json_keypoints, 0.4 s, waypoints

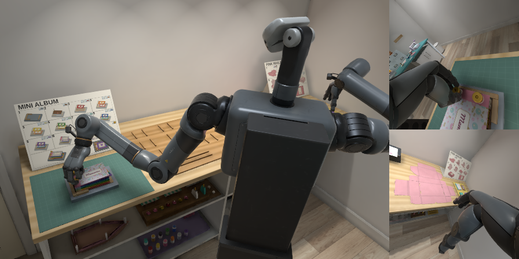R 538 -282 338, 0 0 -100, 100 0 0, 96, tips 17 -13 122, 29 106 123, 6 107 125, -18 107 121. L 9 698 86, 0 0 -100, 100 -1 0, 13, tips 17 -30 124, 25 -61 125, 6 -59 124, -13 -40 61. Base. Camera -700 115 847, 84 15 -52, 21 -97 7
{"right": {"points": [538.0, -281.9, 458.3, 479.9, -281.7, 338.3, 595.9, -281.7, 338.2], "thumb": [16.8, -12.7, 121.9], "index": [29.1, 106.0, 123.5], "middle": [5.6, 107.0, 124.6], "ring": [-18.0, 106.8, 121.1]}, "left": {"points": [8.4, 697.6, 206.1, 25.5, 697.9, 86.2, -7.9, 698.1, 86.1], "thumb": [16.8, -30.0, 123.5], "index": [24.7, -60.5, 125.0], "middle": [5.6, -59.2, 124.3], "ring": [-13.2, -40.0, 61.4]}, "base": [0.0, 0.0, 0.000]}

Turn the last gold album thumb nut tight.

{"right": {"points": [538.1, -282.1, 458.2, 480.0, -281.9, 338.2, 596.0, -281.9, 338.2]}, "left": {"points": [8.4, 698.3, 205.8, 17.5, 694.2, 85.8, -0.3, 703.3, 85.8], "thumb": [17.9, -37.4, 121.7], "index": [24.7, -55.0, 123.3], "middle": [5.6, -56.9, 123.2], "ring": [-13.2, -40.0, 58.9]}}
